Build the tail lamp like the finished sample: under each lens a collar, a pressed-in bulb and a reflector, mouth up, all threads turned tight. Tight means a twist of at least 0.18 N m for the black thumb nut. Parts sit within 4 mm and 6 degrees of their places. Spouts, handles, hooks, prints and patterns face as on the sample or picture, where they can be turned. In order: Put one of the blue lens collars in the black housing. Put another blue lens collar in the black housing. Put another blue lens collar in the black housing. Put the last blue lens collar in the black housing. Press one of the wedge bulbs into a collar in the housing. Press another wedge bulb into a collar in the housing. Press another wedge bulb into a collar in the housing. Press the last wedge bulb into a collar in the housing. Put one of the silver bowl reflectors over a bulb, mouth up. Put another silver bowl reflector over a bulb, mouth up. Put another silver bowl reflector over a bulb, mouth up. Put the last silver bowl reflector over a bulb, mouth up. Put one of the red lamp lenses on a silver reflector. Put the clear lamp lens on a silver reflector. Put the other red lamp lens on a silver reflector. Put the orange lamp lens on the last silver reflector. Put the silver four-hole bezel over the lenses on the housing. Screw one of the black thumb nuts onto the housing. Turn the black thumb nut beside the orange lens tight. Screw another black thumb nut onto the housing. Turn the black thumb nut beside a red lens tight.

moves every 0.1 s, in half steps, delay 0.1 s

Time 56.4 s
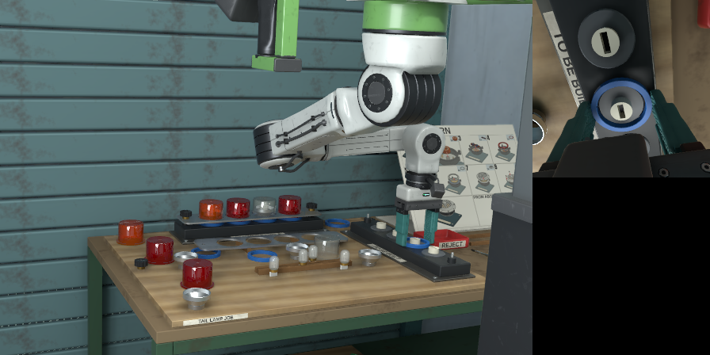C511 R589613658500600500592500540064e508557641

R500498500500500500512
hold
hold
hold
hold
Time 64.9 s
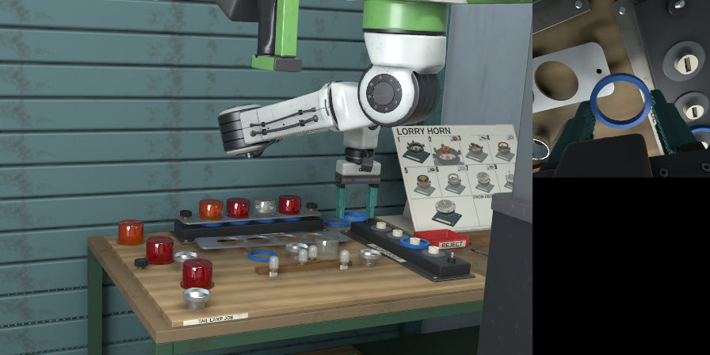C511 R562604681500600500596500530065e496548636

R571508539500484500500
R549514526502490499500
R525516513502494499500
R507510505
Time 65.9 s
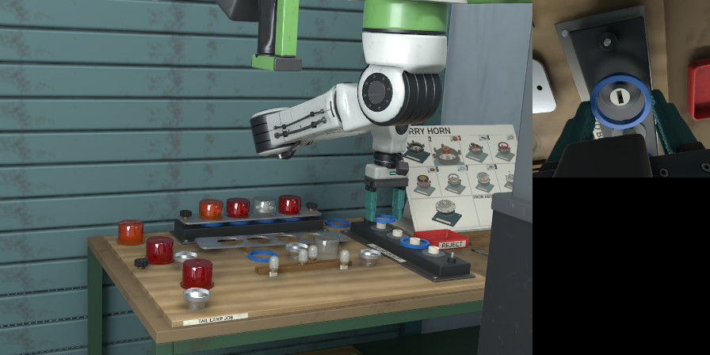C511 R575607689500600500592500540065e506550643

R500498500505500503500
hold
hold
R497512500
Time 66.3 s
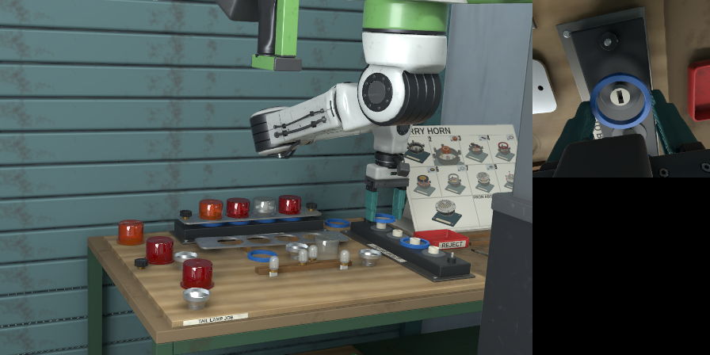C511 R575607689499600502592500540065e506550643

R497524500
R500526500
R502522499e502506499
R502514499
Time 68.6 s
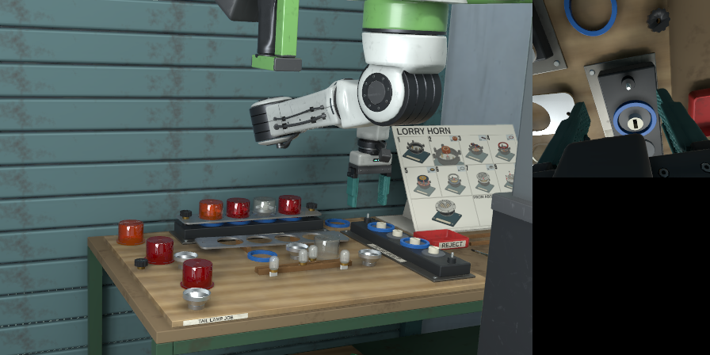C511 R564602705500600501592500540080e506544645

R445508580500500500500
R452512569
R459516560500500500500
R473518539
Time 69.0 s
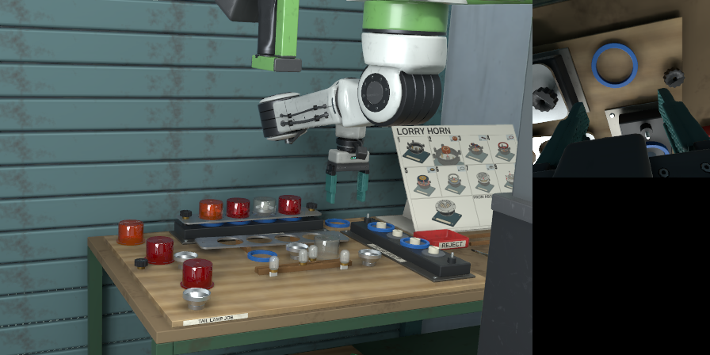C511 R553605722500600500592500540080e512542649

R486516520500500500500
R495510507
hold
R500500500
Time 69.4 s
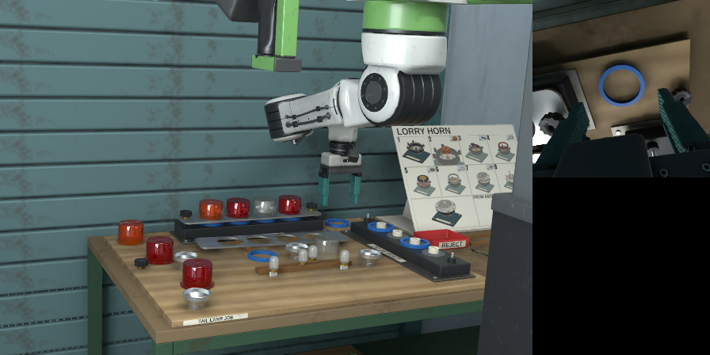C511 R552607723500600500592500540080e514543650

hold
R500500500
R500510500
R502526499
R502546499
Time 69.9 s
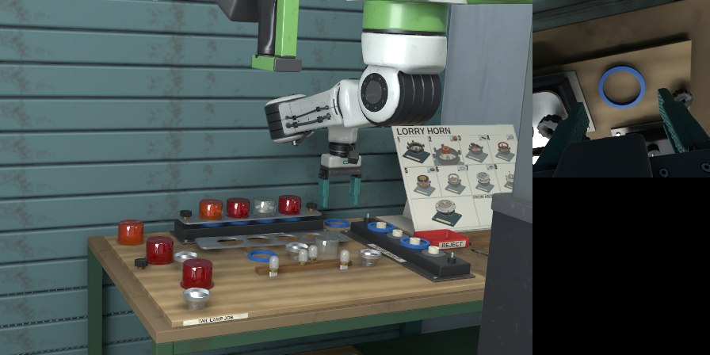C511 R552610723500600500592500540080e514545650

R500556500
R500548500e511516501
R502532499
R502514499
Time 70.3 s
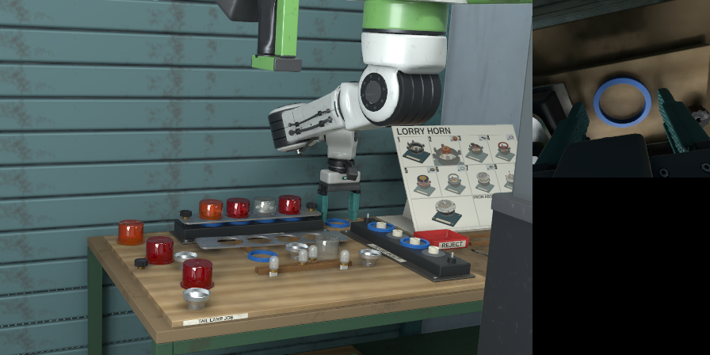C511 R552619723500600500592500540080e516548650

R500506500
hold
R500498500500500500480
hold
hold
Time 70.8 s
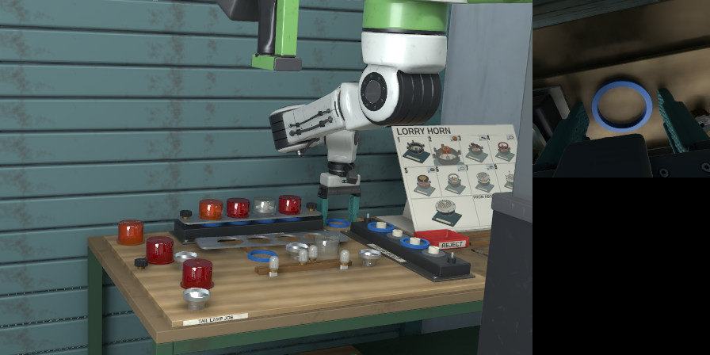C511 R552620723500600500592500540080e517549649

hold
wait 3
R500500500500500500494
hold
hold
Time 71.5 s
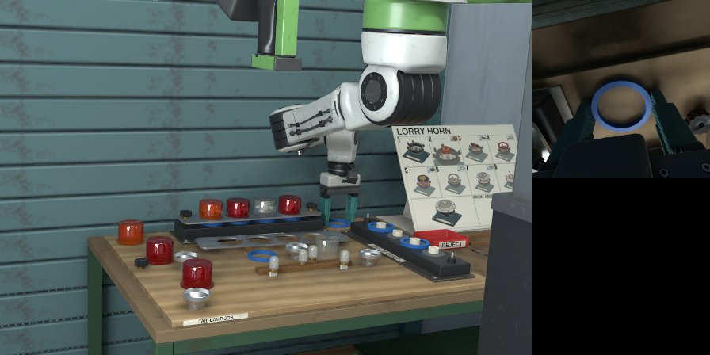C511 R552620723500600500592500540065e517549650

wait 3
R500486500
R500470500
R502444496
R508426488
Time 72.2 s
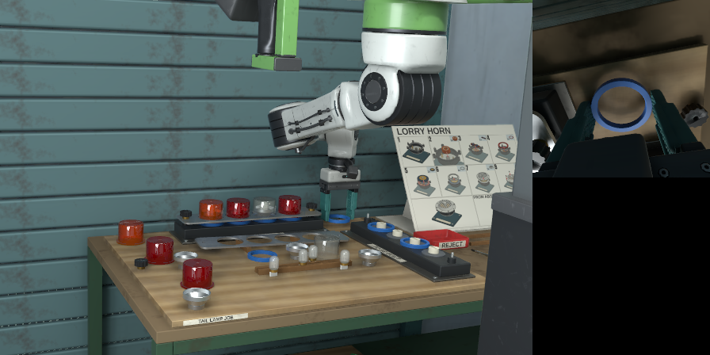C511 R552612723500600501592500540065e515546649

R524432460
R543456430e462490481
R552478411e465504478
R557492404e474514480
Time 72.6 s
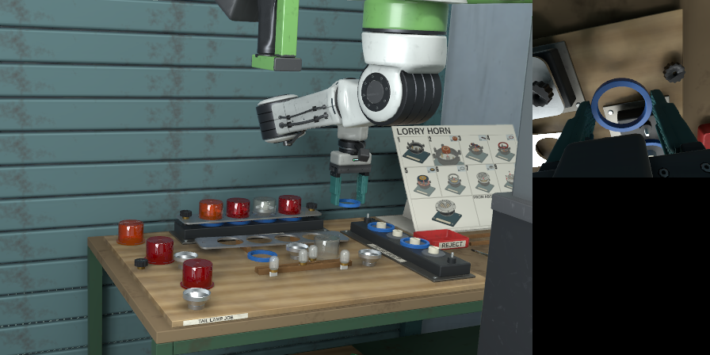C511 R559603711500600501592500540065e507544646

R559500403e481516482
R559500403e487516485
R559502403e494518490
R558502406e499520493
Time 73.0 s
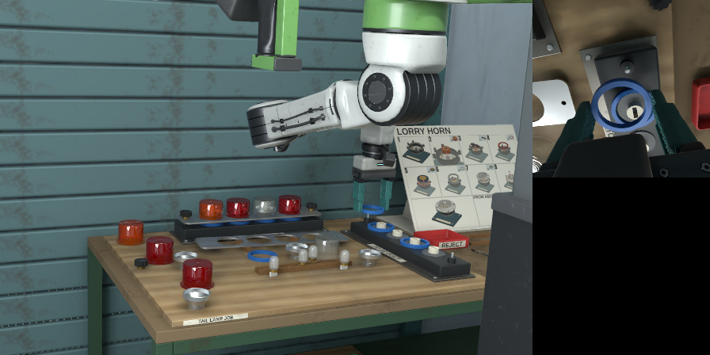C511 R571603690500600501592500540065e504547642

R554506413e507520496
R546510425e509520498
R530516449
R517518474
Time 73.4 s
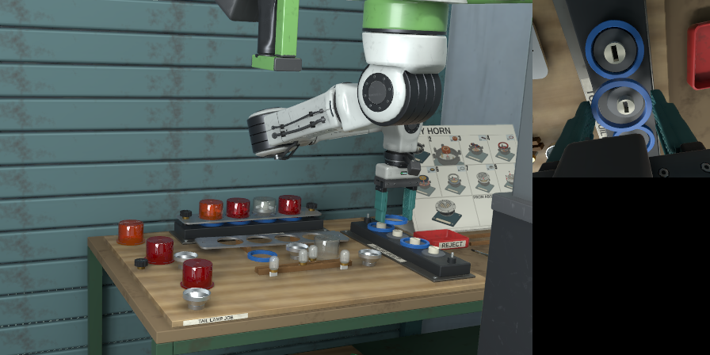C511 R581605675500600501592500540065e505551642

R508512491
hold
hold
R500500500
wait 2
R500500500
hold
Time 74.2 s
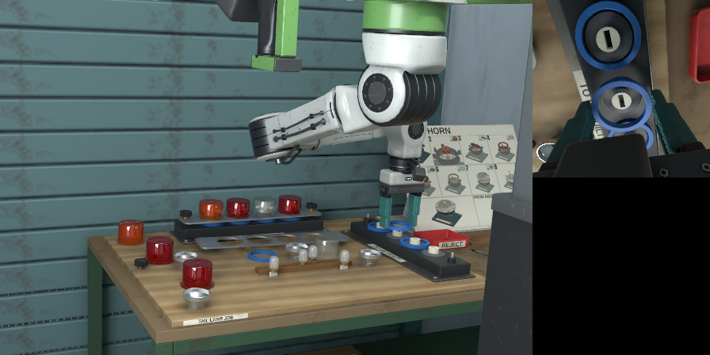C511 R582607674500600500592500540065e506553641

hold
R500512500
R500524500
R500526500
R500522500
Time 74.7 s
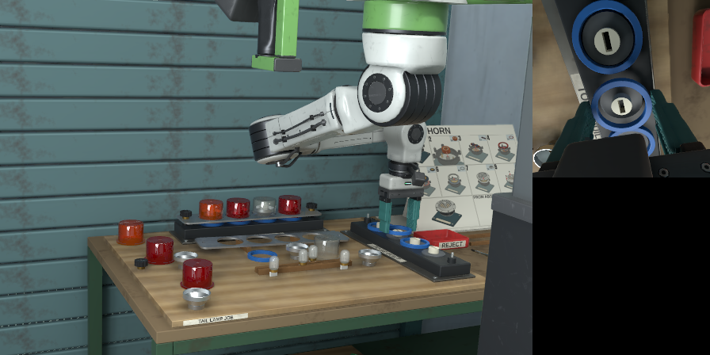C511 R582612674500600500592500540065e506555641

R500514500
hold
hold
R500500500500500500512
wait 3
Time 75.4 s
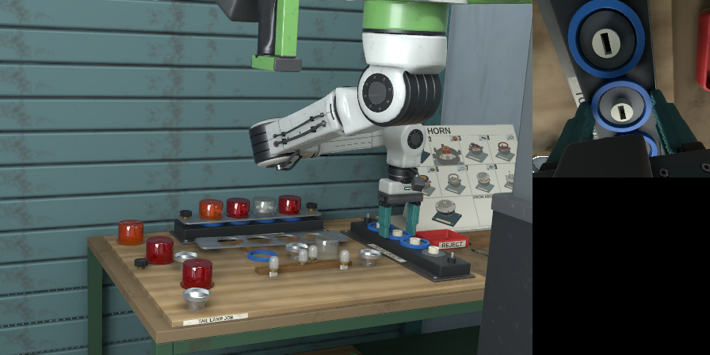C511 R582613674500600500592500540067e506556640

hold
hold
hold
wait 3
R500488500
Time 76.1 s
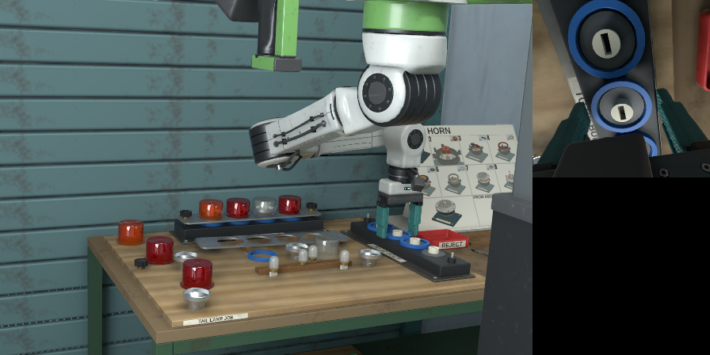C511 R582613674500600500592500540077e506556640

R497474497500500500503
R483460493500498500500
R461452486500494500500e466474485
R434464476500492500500e443478462
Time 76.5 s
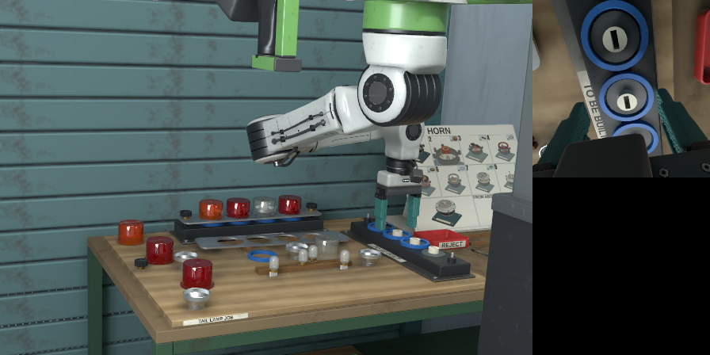C511 R578605672500600500591500542077e502552639

R413482468500490500500e427490439
R403496463500488500500e424500423
R400500462498486501500e429500416
R400502462498486501500e433498412
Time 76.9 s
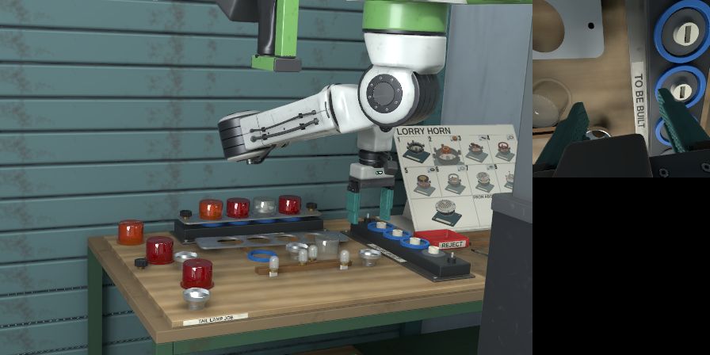C511 R558603665500600500587500550080e486551624

R400502462500488500500e439494407
R400500462500488500500e444492403
R402500464498488501500e452492403
R402502464498488501500e459492402
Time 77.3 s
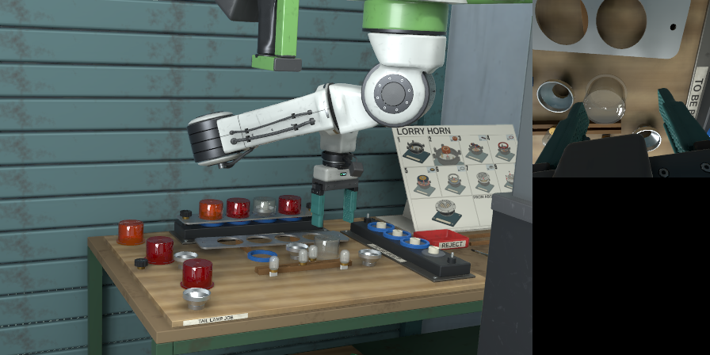C511 R536603657500600500582500557080e474550603

R400502465500488500500e465490400
R400502462500486500500e472488402
R403502463498486501500e479488407
R410504467500488500500e487490416
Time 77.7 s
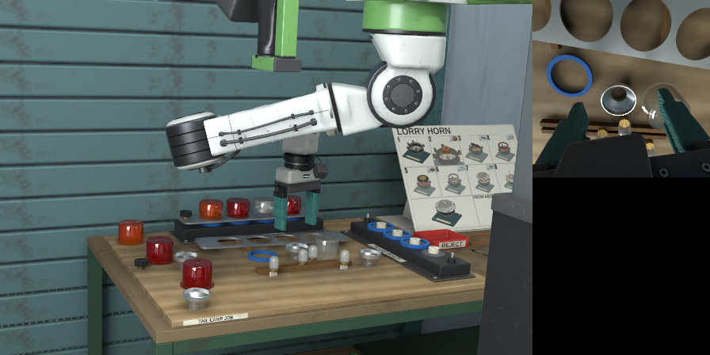C511 R515604650500600500576500565080e468548582

R422508472500490500500
R446514481
R471514488498496501500
R489510496
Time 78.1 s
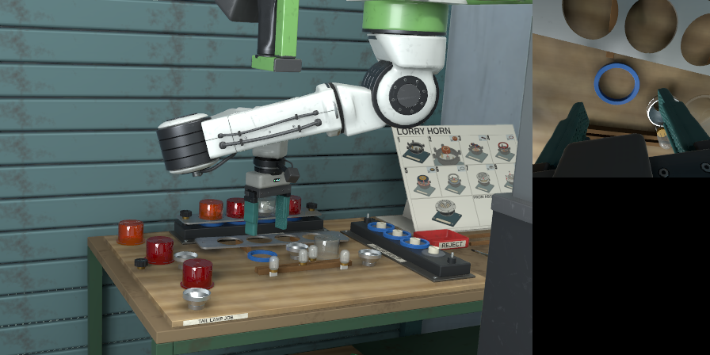C511 R503607645500600500572500569080e467547571

R497504500500500500500
R500500500
hold
hold
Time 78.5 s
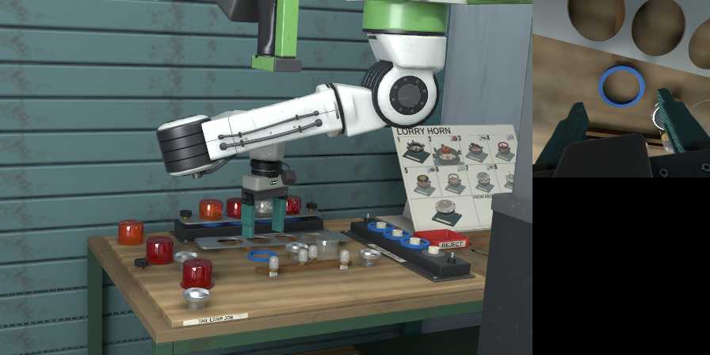C511 R502607645500600500572500569080e467548570

hold
R503498500
hold
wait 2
R500512500
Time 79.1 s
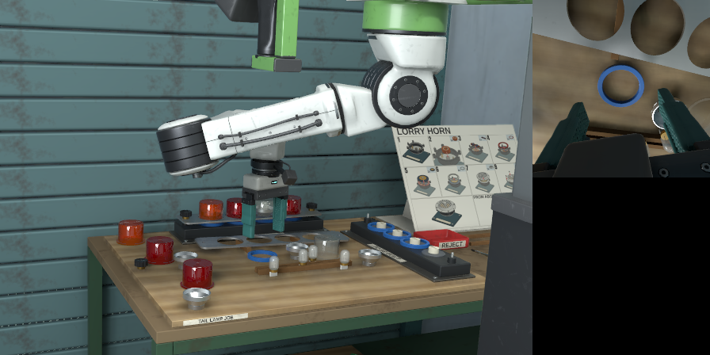C511 R503607645500600500572500569080e467548570

R500526500
R500544500
R500556500
R500550500e508520501
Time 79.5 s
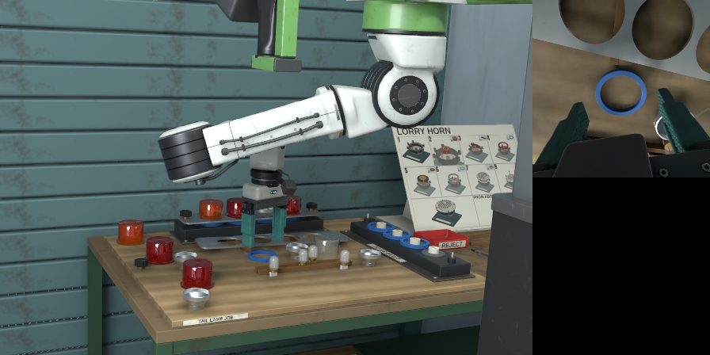C511 R503616645500600500572500569080e469553570

R500532500
R500514500
hold
hold
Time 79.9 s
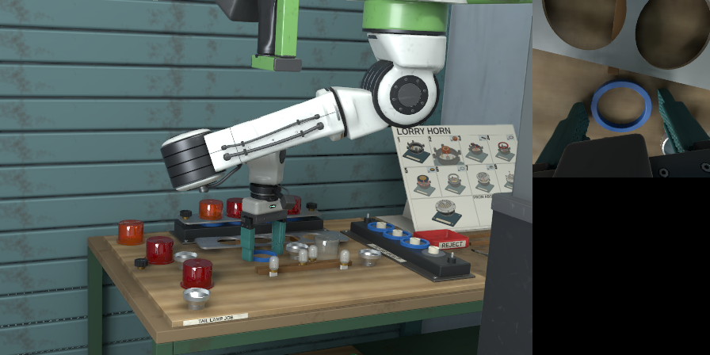C511 R503620645500600500572500569080e469554570

R502500499500500500480
hold
hold
hold
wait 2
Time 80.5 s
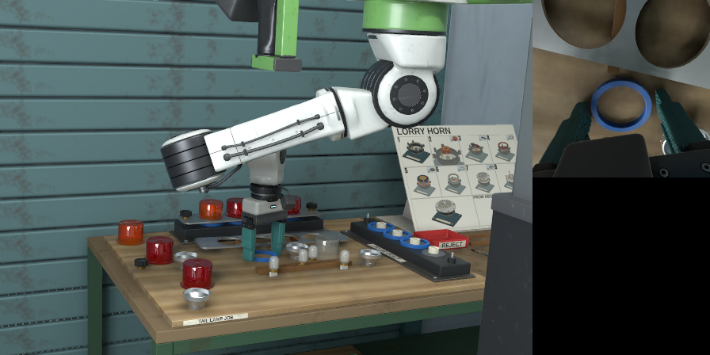C511 R503620645500600500572500569066e469554570

hold
hold
R500498500500500500494
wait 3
R501488502
R501472502
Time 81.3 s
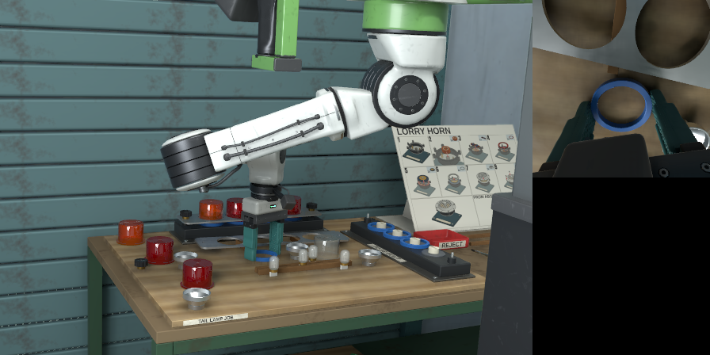C511 R503620645500600500572500569065e469554570

R506446500
R516430500
R550440496500504500500e493474528
R585462497500510500500
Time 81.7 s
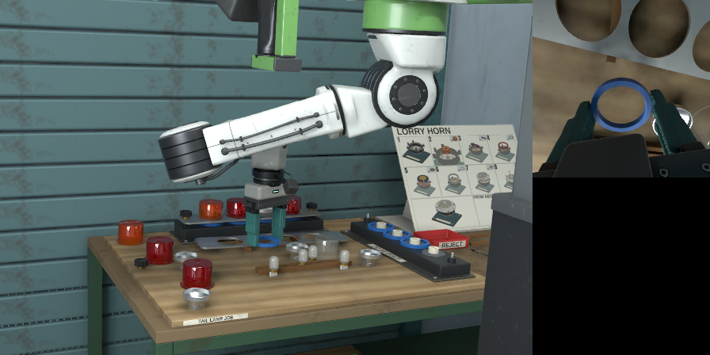C511 R508607645500600500573500568065e468549573

R604482497500512500500
R608494496500512500500
R609498497500512500500e519518582
R611498496499512498500e525518589
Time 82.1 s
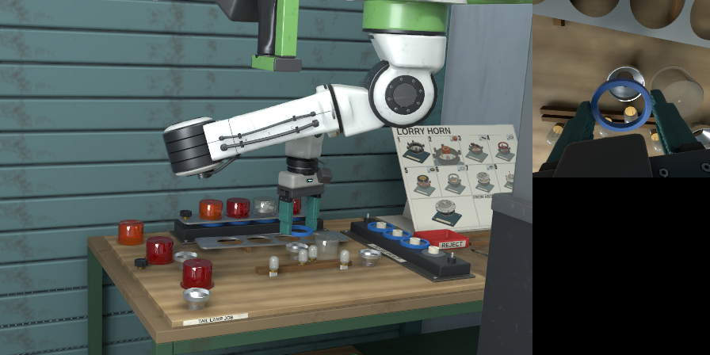C511 R527605644500600500578500562065e470551588

R611498496499512498500e536522596
R608498496500512500500e542518599
R609496497500512500500e542492612
R608496496500512500500e554486615
